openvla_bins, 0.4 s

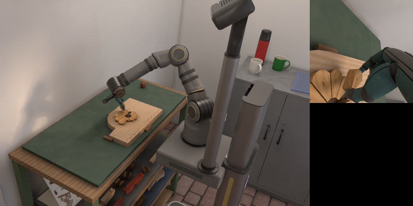R -166 10 1572, 28 75 60, -29 -53 80, 25, tips 13 13 105, 12 63 106, 5 37 56. Base. Camera 948, 7 -84 -53

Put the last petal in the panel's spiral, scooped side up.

146 131 133 125 176 159 31 128 128 128 128 128 128 128 128 128 128 128 128
